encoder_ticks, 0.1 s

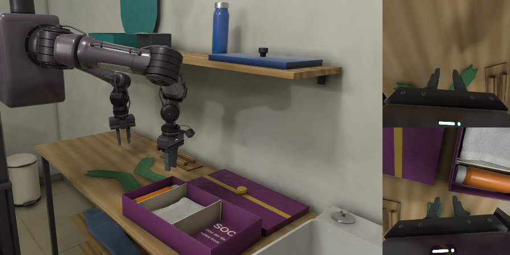R joints 81 52 -107 99 -67 -10 27, 445 -252 108, 0 0 -100, -94 -33 0, 31. L joints 72 34 -98 92 -71 -21 37, 470 141 93, 9 4 -99, 94 -34 8, 31. Torso joints 843. Base. Camera -269 -1209 607, 62 73 -28, 77 -64 2
2968,2635,832,3177,1284,1937,2357,31,2870,2435,937,3100,1237,1806,2470,31,843,0,0,2048

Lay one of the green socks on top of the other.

2938,2538,864,3108,1274,1933,2580,31,2875,2311,948,2933,1233,1852,2424,31,843,0,0,2048
